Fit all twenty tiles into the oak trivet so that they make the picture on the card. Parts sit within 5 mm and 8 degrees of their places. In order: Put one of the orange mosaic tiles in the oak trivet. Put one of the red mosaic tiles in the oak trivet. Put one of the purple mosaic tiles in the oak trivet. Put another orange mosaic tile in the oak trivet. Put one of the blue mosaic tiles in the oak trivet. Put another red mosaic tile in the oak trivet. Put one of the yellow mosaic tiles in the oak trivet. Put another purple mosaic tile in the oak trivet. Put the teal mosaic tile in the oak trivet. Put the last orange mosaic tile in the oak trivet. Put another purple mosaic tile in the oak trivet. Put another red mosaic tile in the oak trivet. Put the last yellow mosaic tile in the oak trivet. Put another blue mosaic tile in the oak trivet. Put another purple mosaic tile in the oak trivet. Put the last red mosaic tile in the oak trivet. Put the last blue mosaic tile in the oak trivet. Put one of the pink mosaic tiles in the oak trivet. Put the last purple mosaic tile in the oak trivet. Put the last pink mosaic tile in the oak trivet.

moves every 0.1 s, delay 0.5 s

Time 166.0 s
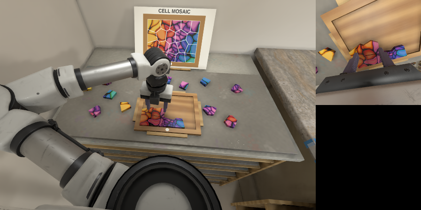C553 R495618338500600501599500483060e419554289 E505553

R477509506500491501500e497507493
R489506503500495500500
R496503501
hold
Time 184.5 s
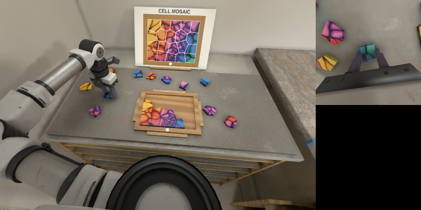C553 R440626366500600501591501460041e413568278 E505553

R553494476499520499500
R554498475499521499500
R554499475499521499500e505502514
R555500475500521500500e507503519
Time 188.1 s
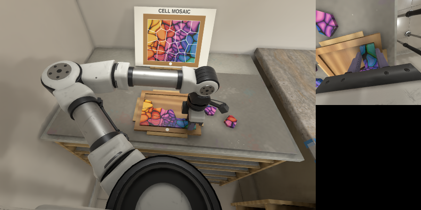C553 R530625324500600500492500400041e440562318 E505553

R500500500
hold
hold
R500495500
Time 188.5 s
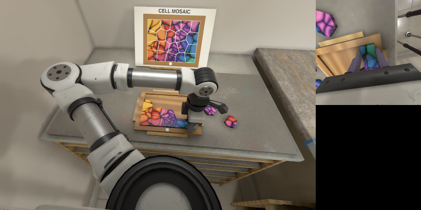C553 R530625324501600500492500400049e439563318 E505553

R499489501500500500513
R493484505500498500500
R486481512500496500500e488496488
R475483521500493500500
R466487530500491500500
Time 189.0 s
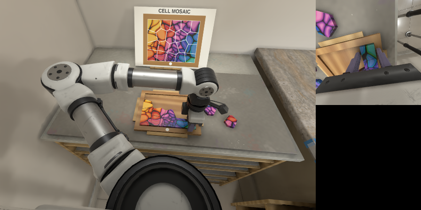C553 R530625324501600500492500400048e440562318 E505553

R458492536500489500500
R454497538500488500500
R453500540500487501500
R453501540500487501500
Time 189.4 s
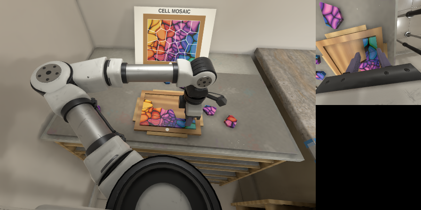C553 R524617329501600500498500400059e435560313 E505553

R453501540500487500500
R453500540501487500500
R453500541501487501500
R454500541501488501500
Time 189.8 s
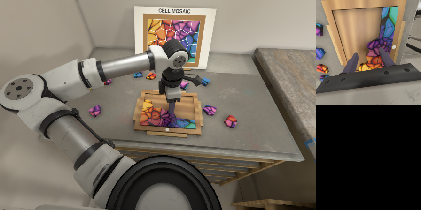C553 R508615343501600500513500401061e427560304 E505553

R454500541501488500500
R453500540500487500500
R453500540500487501500
R454500541501487501500
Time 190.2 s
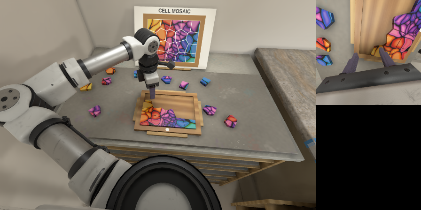C553 R487615360501600500532500405061e422561297 E505553

R454500542501487501500
R454502541501488501500
R455507540501488501500
R458513538501488500500
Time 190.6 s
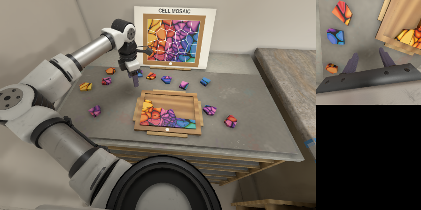C553 R464615380501600500552500414061e424562299 E505553

R466514532501490501500
R474512525501493501500
R485509516501496501500
R493506508
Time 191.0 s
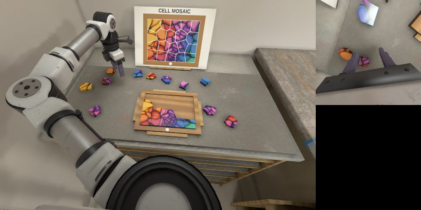C553 R446615395501600501565500424061e428563305 E505553

R498503504
hold
hold
hold
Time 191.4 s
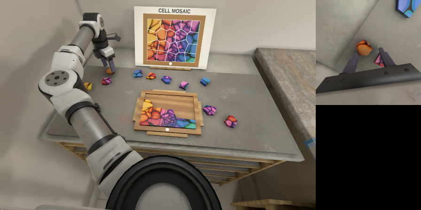C553 R431621407501600501575500434061e437566316 E505553

R501499500500499500500
hold
R500500500
hold
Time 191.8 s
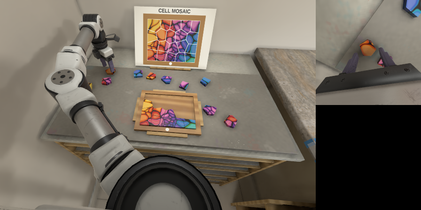C553 R430622409500600501575501434061e439567318 E505553

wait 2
R501504500
R501508500500501500500
R500510500
R500509499
